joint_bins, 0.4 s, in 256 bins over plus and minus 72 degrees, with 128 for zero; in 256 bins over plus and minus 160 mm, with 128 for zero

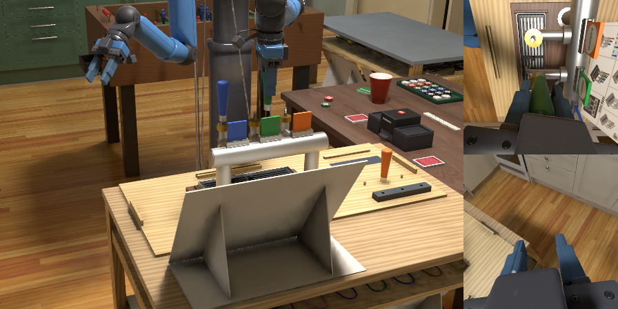R joints 44 -12 139 7 -78 -7, 391 -479 292, 63 -44 -64, -58 -82 0, 42. L joints -23 61 47 0 -108 114, 679 -35 332, 0 0 -100, 100 2 0, 29. Torso joints 789. Base. Camera 2181 -390 838, -90 16 -41, 17 99 1

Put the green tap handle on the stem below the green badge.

128 128 128 128 128 128 113 124 131 121 128 132 137 1 128 128 128 128
